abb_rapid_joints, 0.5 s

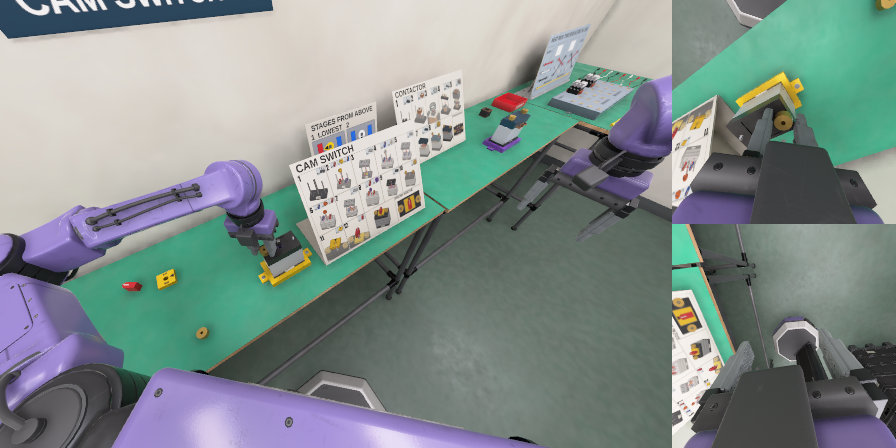R joints 148 60 45 97 76 118 -152, 480 -360 258, 0 0 -100, -64 -76 0, 94. L joints 87 69 100 128 -46 -119 -77, 396 238 121, 0 0 -100, -8 100 0, 32. Torso joints 727. Base. Camera 126 12 588, 63 10 -77, 16 -99 0
T_ROB_R: MoveAbsJ [148.5,60.3,45.0,97.0,76.4,117.8,-152.4], vmax, fine, tool0;
T_ROB_R: g_MoveTo 94.0;
T_ROB_L: MoveAbsJ [87.1,69.5,99.9,128.1,-46.2,-118.5,-76.8], vmax, fine, tool0;
T_ROB_L: g_MoveTo 32.0;
Set_torso [727.4];
Set_base [0.0,0.0,0.0];

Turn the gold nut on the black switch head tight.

T_ROB_L: MoveAbsJ [91.5,69.8,95.3,128.3,-46.6,-116.3,-29.4], vmax, fine, tool0;
